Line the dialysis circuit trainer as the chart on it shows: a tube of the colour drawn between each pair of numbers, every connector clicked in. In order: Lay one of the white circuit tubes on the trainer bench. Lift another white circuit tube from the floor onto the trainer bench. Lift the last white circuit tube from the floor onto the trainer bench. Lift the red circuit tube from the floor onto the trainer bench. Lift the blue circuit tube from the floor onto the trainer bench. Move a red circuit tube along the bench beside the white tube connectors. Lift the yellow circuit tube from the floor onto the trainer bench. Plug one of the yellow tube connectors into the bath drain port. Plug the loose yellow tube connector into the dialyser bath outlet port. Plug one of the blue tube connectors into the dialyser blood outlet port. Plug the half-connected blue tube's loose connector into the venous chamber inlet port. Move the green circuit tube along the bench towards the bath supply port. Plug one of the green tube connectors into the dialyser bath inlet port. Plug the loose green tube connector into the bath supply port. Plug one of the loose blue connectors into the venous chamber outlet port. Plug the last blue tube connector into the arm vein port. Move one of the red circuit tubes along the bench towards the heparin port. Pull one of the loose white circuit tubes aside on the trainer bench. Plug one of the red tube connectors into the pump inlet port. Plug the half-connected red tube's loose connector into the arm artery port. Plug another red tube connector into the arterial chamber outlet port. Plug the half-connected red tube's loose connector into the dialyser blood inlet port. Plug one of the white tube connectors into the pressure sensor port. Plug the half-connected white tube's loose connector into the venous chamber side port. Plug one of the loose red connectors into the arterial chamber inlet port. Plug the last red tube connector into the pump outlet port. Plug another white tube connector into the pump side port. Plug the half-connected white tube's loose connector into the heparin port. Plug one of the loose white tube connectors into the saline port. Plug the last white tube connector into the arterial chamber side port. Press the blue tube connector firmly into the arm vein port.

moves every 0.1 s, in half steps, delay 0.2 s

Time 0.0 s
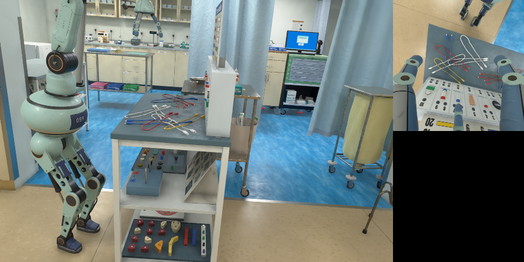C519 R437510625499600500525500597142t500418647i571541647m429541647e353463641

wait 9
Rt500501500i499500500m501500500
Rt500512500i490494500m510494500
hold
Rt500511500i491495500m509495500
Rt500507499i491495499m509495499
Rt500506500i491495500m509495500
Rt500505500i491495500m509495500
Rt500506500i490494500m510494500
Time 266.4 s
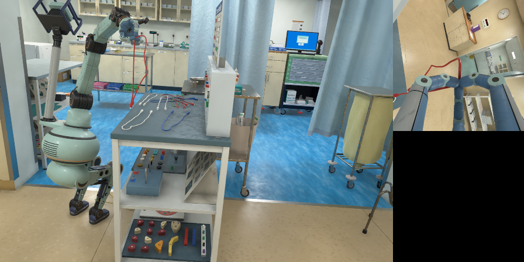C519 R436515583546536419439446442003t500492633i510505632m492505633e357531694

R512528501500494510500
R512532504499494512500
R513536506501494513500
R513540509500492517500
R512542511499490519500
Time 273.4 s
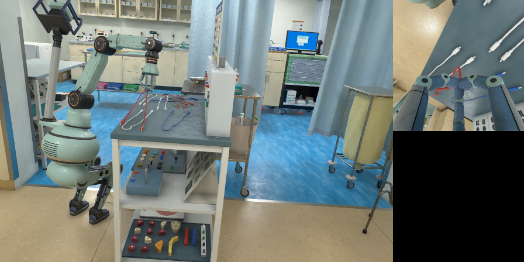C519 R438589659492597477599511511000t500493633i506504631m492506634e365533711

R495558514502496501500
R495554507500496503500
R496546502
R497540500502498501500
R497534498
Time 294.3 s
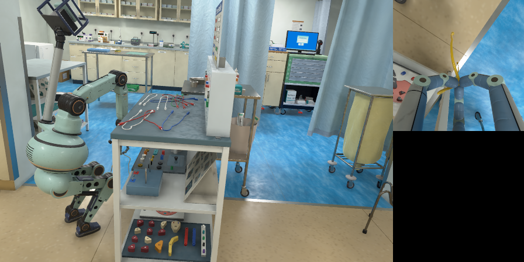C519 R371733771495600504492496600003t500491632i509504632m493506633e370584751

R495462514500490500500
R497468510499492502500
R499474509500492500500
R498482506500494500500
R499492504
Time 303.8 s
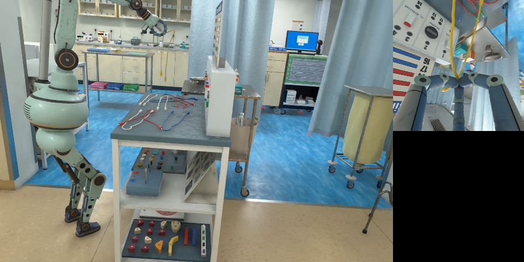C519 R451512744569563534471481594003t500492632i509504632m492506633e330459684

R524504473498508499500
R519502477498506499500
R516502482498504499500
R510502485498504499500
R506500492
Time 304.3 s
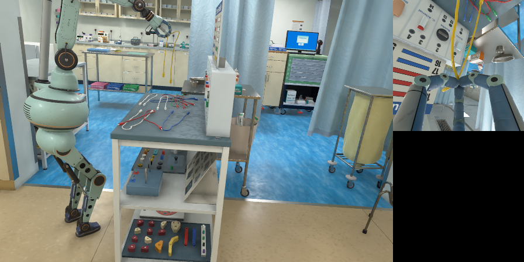C519 R459513735573562528477484596003t500492632i509504632m492506633e334460685

R502500497
hold
hold
hold
hold
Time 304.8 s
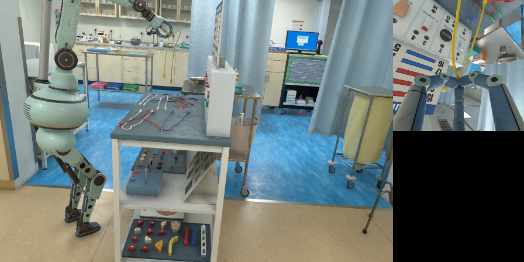C519 R460514733573562527478484596003t500492632i509504632m492506633e334460685

B501500494
B502499484
B503498472
B503498461
B504497450
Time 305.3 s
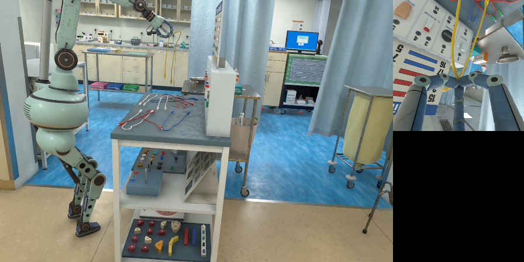C519 R462514730574562525481484597003t500492632i509504632m492506633e335460685

B505496442
B506496434
B507495428
B507495424
B507495423
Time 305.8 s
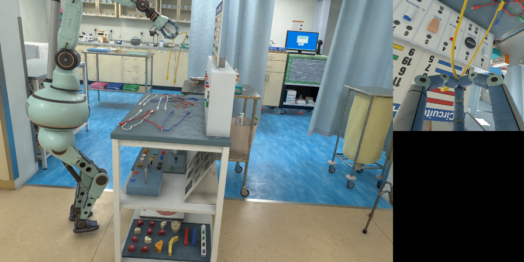C519 R473514700578562508502484599003t500492632i509504632m493506633e340460683

B507495421
B506495423
B506495425
B506495432
R500500500 B506496439
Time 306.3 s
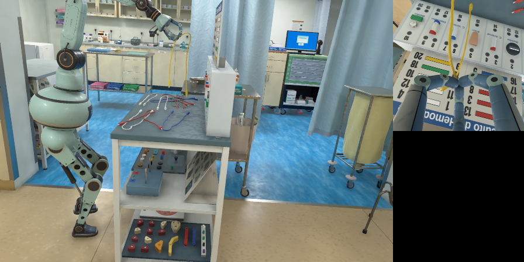C519 R478514661577562488528484595003t500492632i509504632m493506633e344460680

B505497447
B504497455
B503498465
B502499477
B501499489
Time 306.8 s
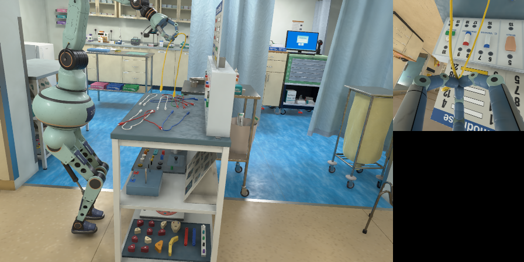C519 R473514628573562471548484586003t500492632i509504632m493506633e347460676

hold
hold
hold
hold
hold
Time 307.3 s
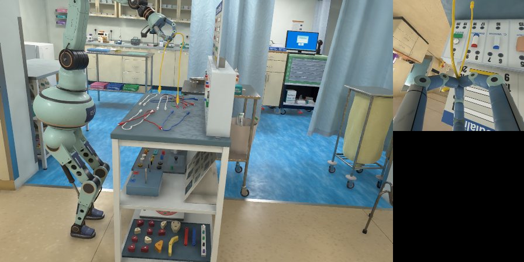C519 R471514621571562468552484584003t500492632i509504632m493506633e347460675

hold
hold
hold
hold
hold
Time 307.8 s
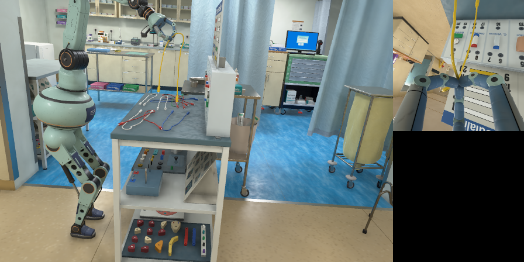C519 R472514622571562468552484584003t500492632i509504632m493506633e347460675

hold
hold
hold
hold
hold
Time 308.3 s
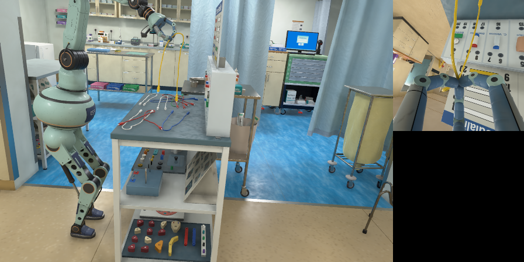C519 R472514622571562468552484584003t500492632i509504632m493506633e347460675

hold
hold
hold
hold
hold
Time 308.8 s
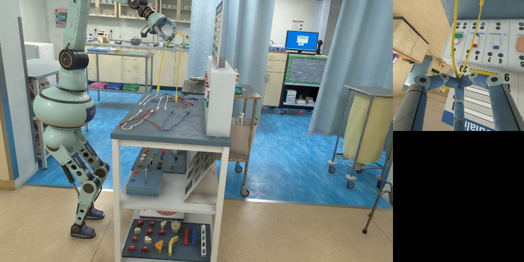C519 R472514622571562468552484584003t500492632i509504632m493506633e347460675

hold
hold
hold
hold
R500502500503502500500
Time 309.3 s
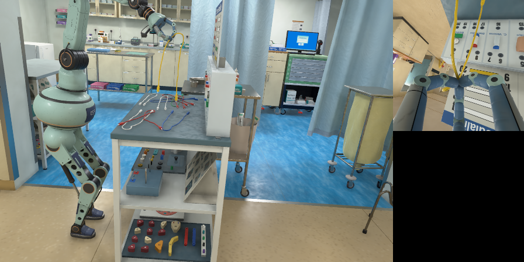C519 R472514622571562468552484584003t500492632i509504632m493506633e347460675

R500504500506504499500
R501506498507506497500
R501508498507506497500
R501512498510508497500
R501514498512512496500
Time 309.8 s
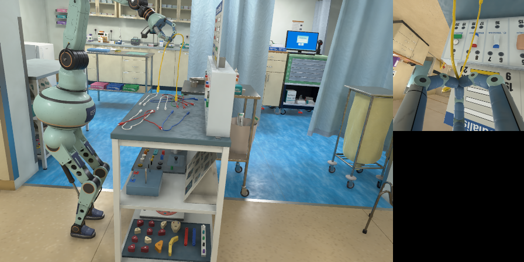C519 R472515621571563468555480581003t500492632i509504632m493506633e348460675

R502516497515514496500
R501518496517514497500
R502520494520516497500
R502524494520518497500
R500530493522520496500
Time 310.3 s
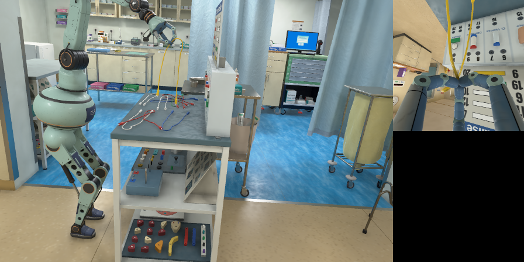C519 R472520620569565468564467570003t500492632i509504632m493506633e350461674

R499534492524522497500
R498536489524524497500
R498538489526526499500
R498542489526528499500
R496544488524528500500
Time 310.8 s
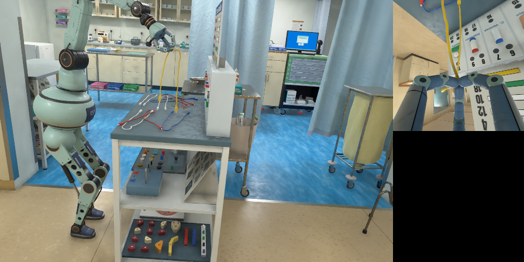C519 R472528618564570469574453549003t500492632i509504632m493506633e354461672

R495546487524526500500
R494546484523526502500
R493548483523528502500
R493550483522528503500
R492552484519526504500
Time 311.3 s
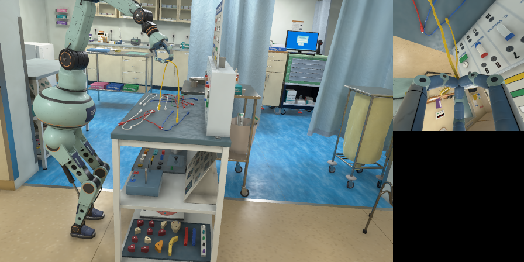C519 R470542614555578470583446513003t500491632i509504632m493506633e361464668

R491554481519528504500
R489554480519528504500
R488556479520528507500
R487556481517526507500
R487558481517526507500
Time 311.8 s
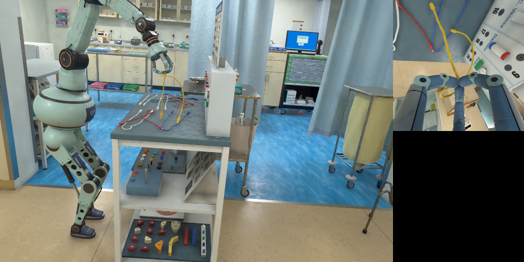C519 R467556609544585472585450481003t500491632i509504632m493506633e369468664

R486556478517526507500
R485558477516526509500
R485560477513524509500
R483560478513524509500
R481562479513524509500
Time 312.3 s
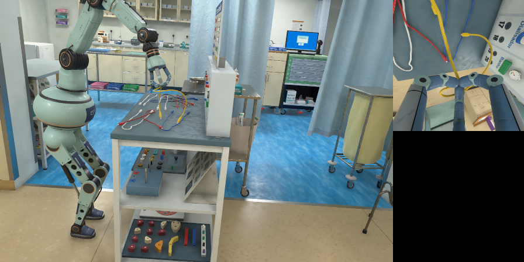C519 R463572603531592476580461455002t500491632i509504632m493506633e377473657

R482562477512524511500
R482560477512522511500
R480562476512522511500
R480558476510520510500
R477558477507518510500
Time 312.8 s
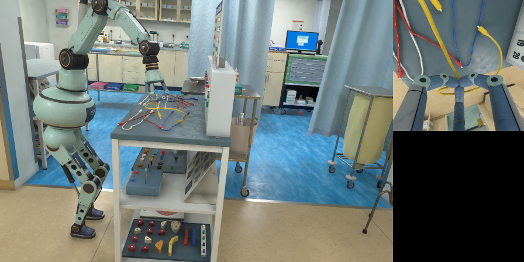C519 R457589597517597482571475434002t500491632i509504632m493506633e385481650

R479550481507514510500
R481546482507514510500
R481542482504512508500
R483538483504510508500
R483534486505510506500
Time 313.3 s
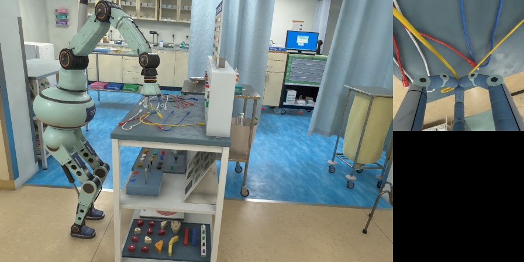C519 R451603592506599487563486423002t500491632i509504632m493506633e391490642

R485528487504508505500
R485524487502506504500
R488518489500504503500
R490514490500504503500
R493508493
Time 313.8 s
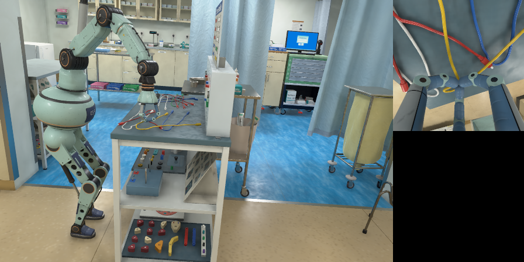C519 R447610588500600490558492419002t500491632i509504632m493506633e393494638

R497504498
hold
R500500500
hold
hold
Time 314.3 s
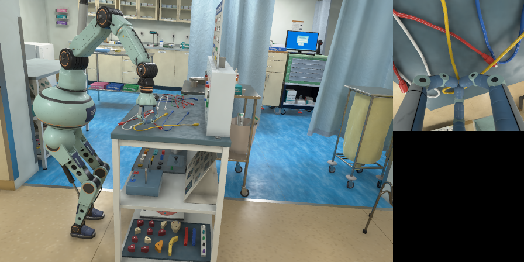C519 R446611588499600490557492418003t500491633i509504631m493506633e393495637

hold
hold
hold
Rt500505497i493497497m508494495
Rt500492503i503503503m493503504
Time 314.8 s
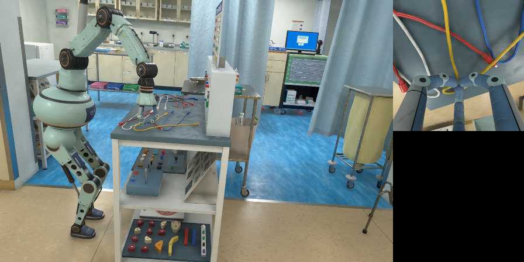C519 R446611588499600490557492418003t500491633i509504631m493506633e393495637

Ri506504504m493503504
Rt500493503i506505504m493503504
Rt500493502i507504504m493504504
Rt500493502i507504504m492504504
Rt500493501i507504503m492504503
